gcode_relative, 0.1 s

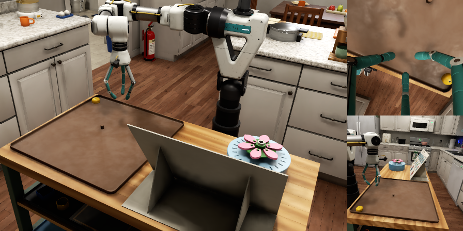R 382 -385 95, 0 1 -100, -15 -99 -1, 45, tips 0 -29 200, 25 14 199, -24 15 199. Base. Camera 1444 299 728, -80 -33 -50, -41 91 5

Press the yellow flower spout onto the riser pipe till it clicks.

G91 G1 X-5.3 Y-25.0 Z-1.4 A-0.4 B-0.3 C0.5 S44.6
